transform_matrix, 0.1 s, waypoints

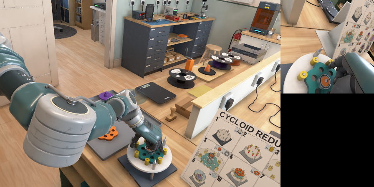R 421 -445 97, 3 1 -100, 65 -76 1, 68, tips 15 -13 123, 16 98 126, 6 44 74, -10 40 66, -22 39 59. Base. Camera -46 -775 659, 65 56 -51, 70 -70 12
matrix: 0.763 0.645 0.031 0.421 0.645 -0.764 0.011 -0.445 0.031 0.011 -0.999 0.097; gripper: 0.068; thumb: 0.015 -0.013 0.123; index: 0.016 0.098 0.126; middle: 0.006 0.044 0.074; ring: -0.010 0.040 0.066; little: -0.022 0.039 0.059
base: 0.000 0.000 0.000

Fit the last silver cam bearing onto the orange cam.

matrix: 0.769 0.638 0.036 0.424 0.638 -0.770 0.005 -0.448 0.031 0.019 -0.999 0.098; gripper: 0.078; thumb: 0.016 -0.012 0.123; index: 0.016 0.121 0.116; little: -0.021 0.040 0.059
base: 0.000 -0.001 -0.001
